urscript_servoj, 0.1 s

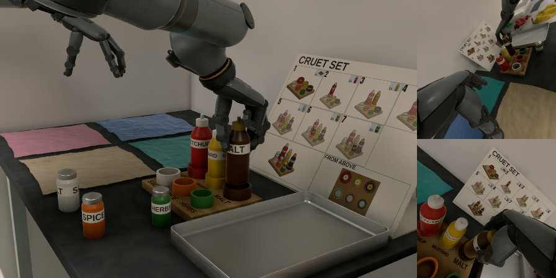R joints 41 56 -52 86 -137 50 -136, 620 -212 130, 0 0 -100, 100 -1 0, 38, tips 17 18 123, 26 73 125, 6 71 124, -14 43 56. L joints 10 65 -32 135 42 -58 24, 474 170 225, 2 0 -100, -82 58 -1, 96, tips 17 13 122, 29 -106 123, 6 -107 125, -18 -107 121. Torso joints 789. Base. Camera 107 -919 390, 51 81 -28, 85 -53 1
servoj([0.7129, 0.9806, -0.9055, 1.4930, -2.3940, 0.8792, -2.3664]) # right
rq_move(155) # right
set_thumb([0.017, 0.018, 0.123]) # right
set_index([0.026, 0.073, 0.125]) # right
set_middle([0.006, 0.071, 0.124]) # right
set_ring([-0.014, 0.043, 0.056]) # right
servoj([0.1671, 1.1406, -0.5624, 2.3477, 0.7410, -1.0036, 0.4259]) # left
rq_move(0) # left
set_thumb([0.017, 0.013, 0.122]) # left
set_index([0.029, -0.106, 0.123]) # left
set_middle([0.006, -0.107, 0.125]) # left
set_ring([-0.018, -0.107, 0.121]) # left
set_torso([0.789])
set_base([0.000, 0.000, 0.0000])

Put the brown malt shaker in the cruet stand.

servoj([0.7047, 0.9710, -0.9104, 1.4787, -2.4033, 0.8588, -2.3628]) # right
rq_move(195) # right
set_thumb([0.019, 0.032, 0.121]) # right
set_index([0.025, 0.067, 0.124]) # right
set_middle([0.006, 0.065, 0.122]) # right
set_ring([-0.013, 0.042, 0.056]) # right
set_base([0.000, 0.000, 0.0002])
